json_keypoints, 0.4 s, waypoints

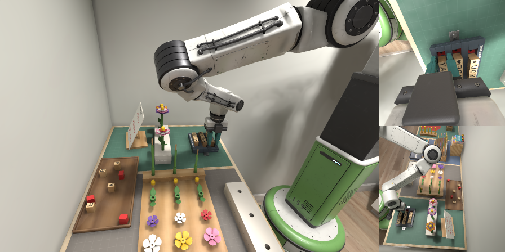R 410 -277 41, 0 0 -100, 98 -21 0, 26. Base. Camera 798 305 508, -35 -79 -49, -93 36 8
{"arm": {"points": [409.8, -277.6, 160.7, 387.3, -272.6, 40.8, 432.3, -282.1, 40.7]}, "base": [0.0, 0.0, 0.000]}

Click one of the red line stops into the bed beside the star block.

{"arm": {"points": [440.1, -278.0, 263.5, 417.6, -272.9, 143.5, 462.4, -283.1, 143.5]}}
